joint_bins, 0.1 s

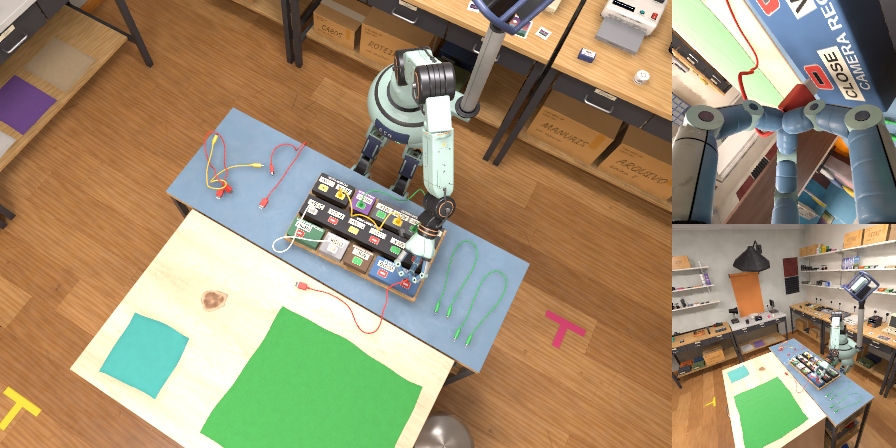R joints -37 33 101 -113 28 19, 582 331 101, 78 11 -61, -34 90 -28, 0, tips 0 -8 134, 6 3 131, -6 7 135. Torso joints 255. Base. Camera 1095 351 1626, -34 -18 -92, -52 85 2

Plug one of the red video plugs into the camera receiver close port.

129 129 129 122 128 133 0 128 128 128 128 128 128 128 128 128 128 128 128 128
